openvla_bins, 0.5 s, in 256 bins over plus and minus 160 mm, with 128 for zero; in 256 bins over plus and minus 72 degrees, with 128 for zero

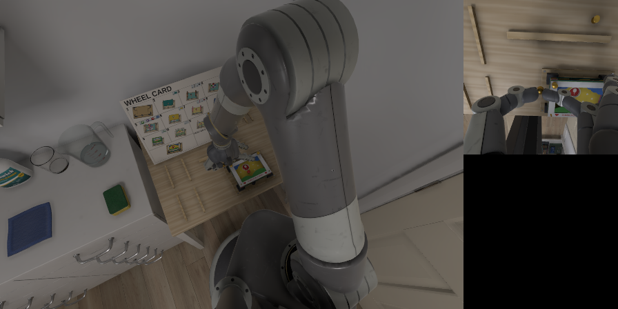R -32 41 861, 0 46 89, 90 -39 20, 5, tips 0 -16 158, 30 116 164, 0 12 160, -30 116 164. Base. Head 20 62. Camera 861, 0 -47 -88

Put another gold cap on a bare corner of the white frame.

178 174 107 128 150 169 2 128 128 128 128 128 128 128 128 128 128 128 128 128 128 128 128 128
